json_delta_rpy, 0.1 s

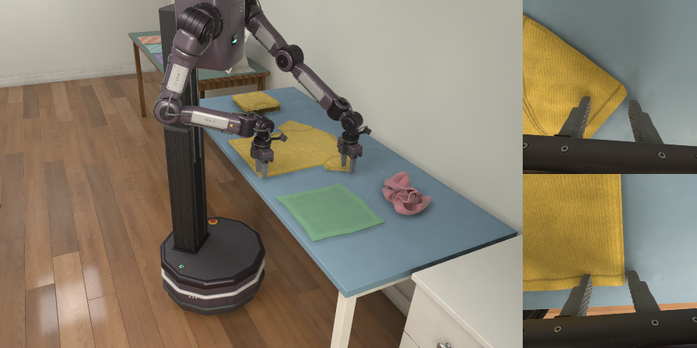R 276 -110 798, -2 2 -100, 68 -73 -4, 45. L 599 55 798, 3 8 -100, 68 -73 -4, 48. Base. Camera 723 -1591 1686, -25 83 -50, 95 30 2

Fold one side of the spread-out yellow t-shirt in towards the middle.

{"right": {"position": {"x": 0.3, "y": 0.2, "z": -0.8}}, "left": {"position": {"x": -0.2, "y": 0.4, "z": -0.9}, "rotation": {"roll": 0.2, "pitch": -0.4, "yaw": 0.0}}}
